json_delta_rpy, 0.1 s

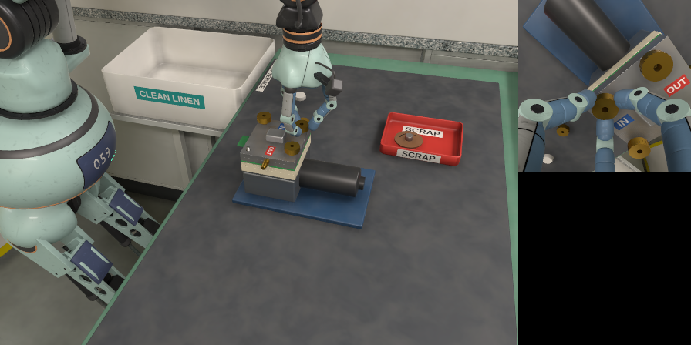R 490 -16 136, 0 0 -100, -98 -19 0, 20, tips 0 -18 147, 16 9 146, -15 9 146. Base. Camera 595 -674 603, -21 73 -66, 97 23 -6

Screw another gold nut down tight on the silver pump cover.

{"arm": {"position": {"x": -0.3, "y": 0.4, "z": 2.4}, "rotation": {"roll": 0.0, "pitch": 0.0, "yaw": 10.6}, "grip": 0.17, "thumb": {"thumb_x": 0.0, "thumb_y": -2.1, "thumb_z": -0.2}, "index": {"index_x": 1.7, "index_y": 1.2, "index_z": -0.3}, "middle": {"middle_x": -2.0, "middle_y": 0.8, "middle_z": -0.2}}}
